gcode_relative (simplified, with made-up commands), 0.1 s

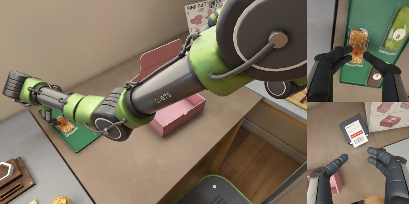R 506 -228 238, 41 -8 -91, -17 -98 0, 42, tips 0 -30 145, 12 29 146, -12 29 146. L 626 439 52, 5 2 -100, 29 -96 0, 22, tips 0 20 144, 12 -19 146, -12 -19 146. Base. Camera -15 476 692, 55 -43 -72, -61 -79 1

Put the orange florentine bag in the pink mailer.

T1 G91 G1 X0.0 Y0.0 Z0.0 A0.0 B0.0 C0.0 S42.7
T2 G91 G1 X0.1 Y-0.1 Z-6.3 A0.0 B0.0 C0.0 S20.6
T2 M100 (thumb) 0.0 9.3 3.5
T2 M100 (index) 0.0 -5.8 2.5
T2 M100 (middle) 0.0 -7.7 2.5
